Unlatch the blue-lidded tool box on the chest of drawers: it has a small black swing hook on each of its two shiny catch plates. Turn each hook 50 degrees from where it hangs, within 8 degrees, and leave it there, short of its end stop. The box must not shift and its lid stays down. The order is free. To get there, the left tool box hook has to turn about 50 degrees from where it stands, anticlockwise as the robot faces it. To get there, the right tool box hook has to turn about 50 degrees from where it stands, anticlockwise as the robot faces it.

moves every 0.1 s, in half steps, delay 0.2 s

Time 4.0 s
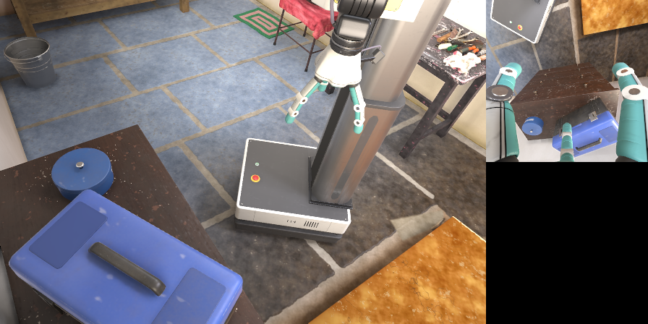C549 R553619391499600500488500401142t500418647i571541647m429541647e560557414

hold
Rt500508503i497498502m503498502
Rt500537510i482491507m517490507
Rt500569507i462482510m536479510
Rt500591489i451476507m547472507
Rt500579476i457479502m543475502
Rt500546478m526484499
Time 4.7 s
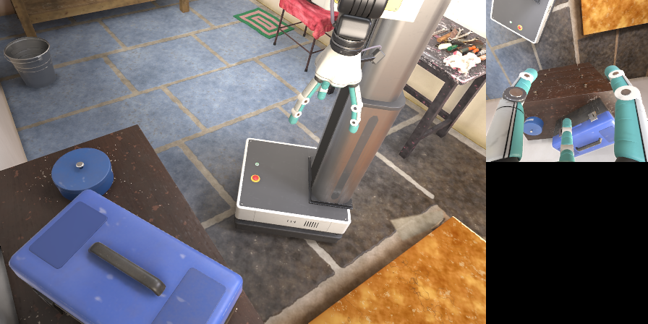C549 R553619391499600500488500401103t500452656i556534653m443533653e560557414

Ri494498500m505497500
Rt500505496i497498499m502499499
Rt500493505i493494491m505497492
Rt500483510i495493474m507496473
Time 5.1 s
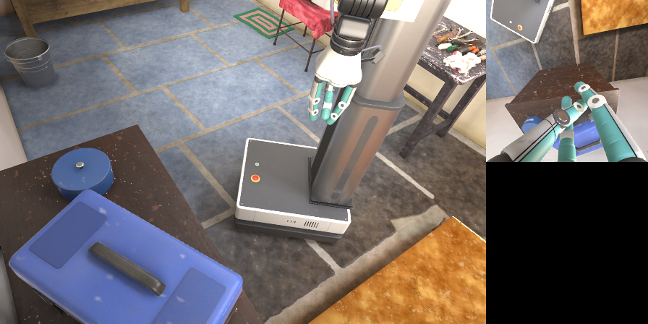C549 R553619391499600500488500401031t500529634i516514656m482510656e560557414

Rt500473513i499495458m503499459
Rt500481508i508501463m496503464
Rt500485507m495505476
Rt500492503i503504492m498503491
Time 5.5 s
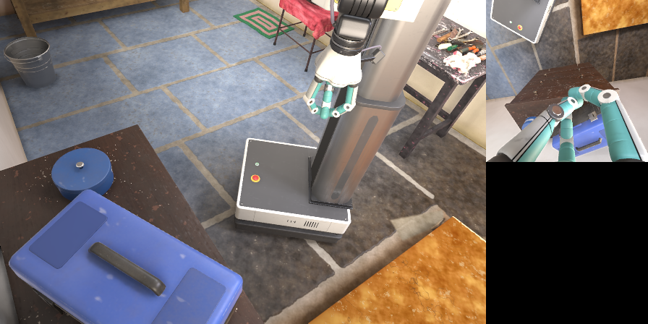C549 R553619391499600500488500401014t500520638i511505634m489504634e560557414

Rt500494502i502502497m497502497
Rt500495501i501501498m499501497
R489500497496502501500
R472500492492504503500t500499500
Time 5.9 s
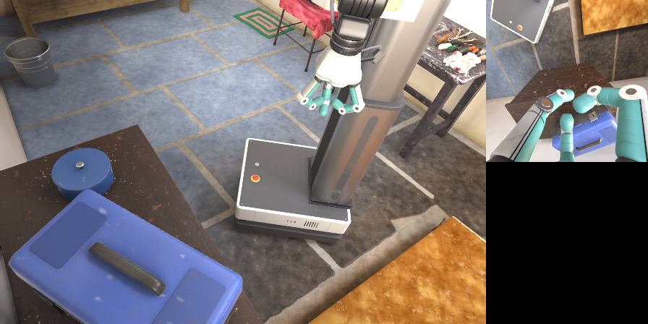C549 R553619391499600500488500401010t500503646i516509611m484509611e560557414

R447498488485506505500
R429496482477508506500
R413492480472510509500
R403488479469510512500
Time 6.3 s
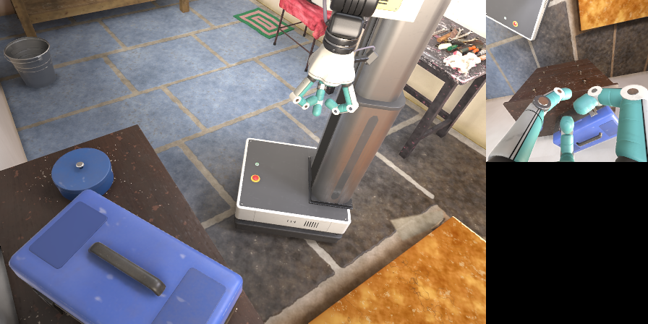C549 R548619389498600495485495401009t500500646i516509609m484509608e556557416

R398484479466512512500
R395478479466512512500
R395474482466512512500
R398472485468512513500
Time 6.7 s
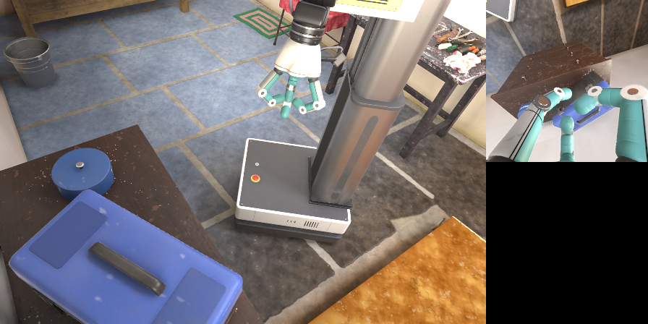C549 R529616384490596475480473406009t500500647i516509609m484509608e544557422

R399468486469512512500
R399466486468510511500
R398462488468510511500
R399460489470512510500
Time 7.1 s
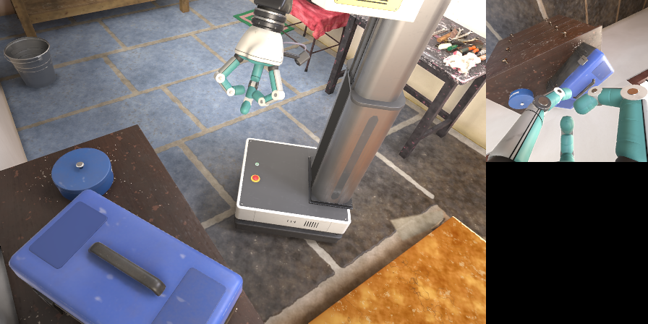C549 R508611380480587455475452416009t500500647i516509609m484509608e532557429

R401460491470512510500
R401458491472510509500
R401458493473510510500
R401456493473510510500
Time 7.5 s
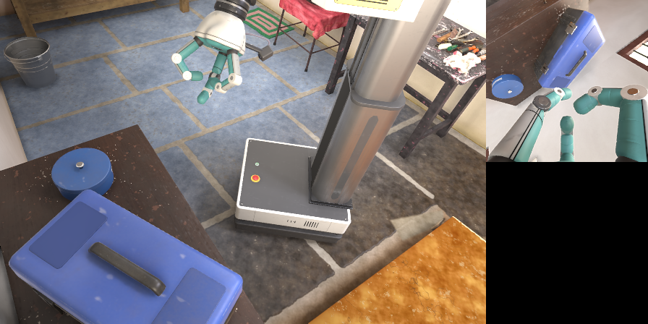C549 R488603377471575440473433430009t500500647i516509609m484509608e519557434

R408458495475510509500
R415462496478508509500
R431468497482506507500
R448474497486504506500
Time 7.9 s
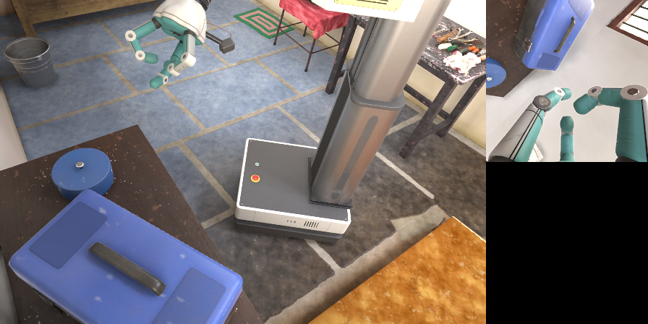C549 R468594375463561430474420446009t500500647i516509609m484509608e507557437

R467484499492504503500
R486492500
hold
hold
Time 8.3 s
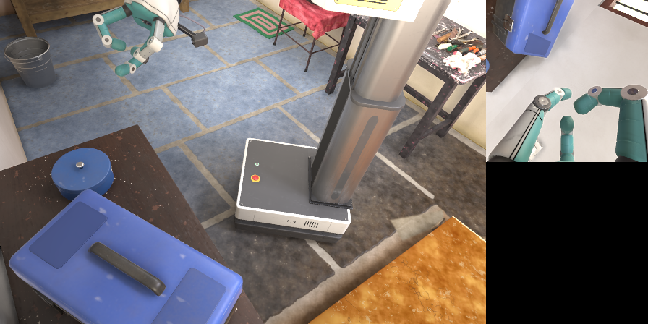C549 R456589374458552425475415455009t500500647i516509609m484509608e499557438

hold
R500500500
R500504500
R500512500e500512500
R500522500e500522500
R500530500e500530500
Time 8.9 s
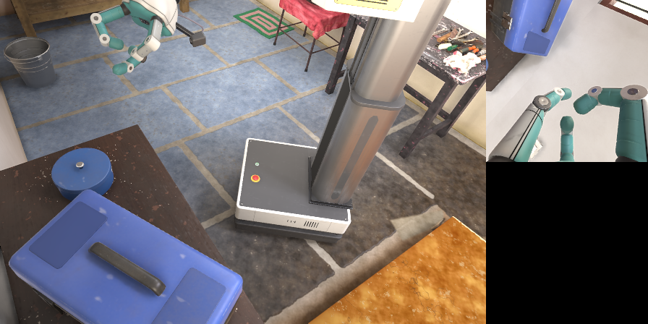C549 R456589374458552425475414455009t500500647i516509609m484509608e499557438

R500536500e500538500
R500544500e500542500
R500552500e499546499
R500560500e497548497
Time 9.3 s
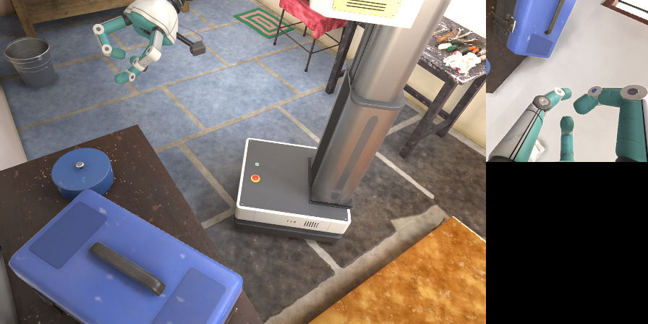C549 R456595374458552425475414455009t500500647i516509609m484509608e499563438

R500558500e497548497
R500554500e499548499
R501554501e500548500
R501552501e500548500
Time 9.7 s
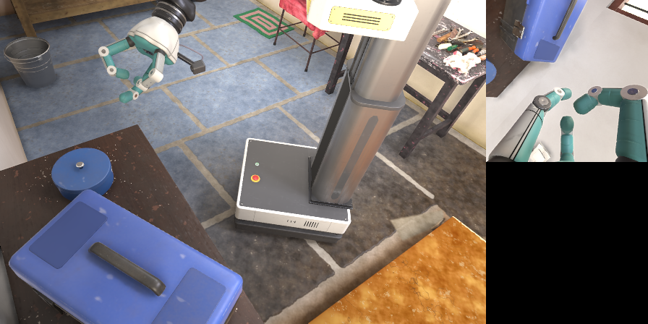C549 R456605374458553426474415454009t500500647i516509609m484509608e498573437

R500554500e499548499
R500554500e499548499
R500554500e499548499
R500554500e500548500
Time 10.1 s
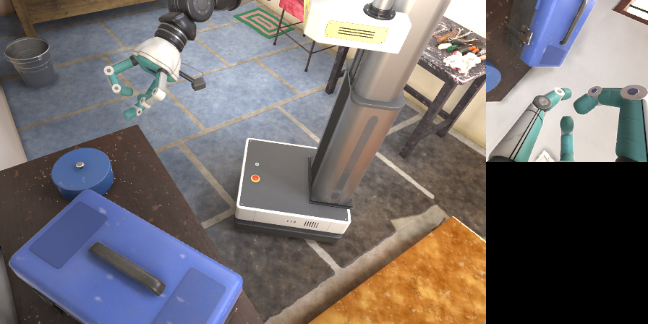C549 R456615374458553426474415454009t500500647i516509609m484509608e498583437

R500554500e499548499
R500554500e499548499
R500554500e500548500
R500550500e499548501
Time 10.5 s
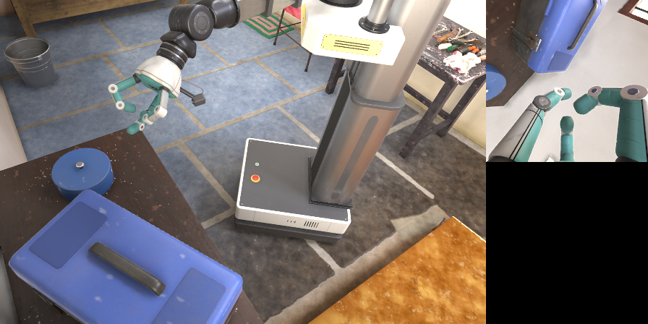C549 R456625374458553426474415453009t500500647i516509609m484509608e498593437

R500552500e499548501
R500552500e499548501
R500556500e499548499
R500554500e500548500
